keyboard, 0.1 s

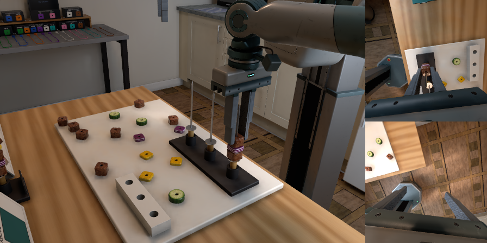R -79 202 1341, 0 100 0, -17 0 99, 128. L 127 355 623, 0 100 0, -84 0 -55, 30. Base. Camera 496, 1 46 89, 100 -1 0

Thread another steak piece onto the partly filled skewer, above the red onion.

L> r1 z16
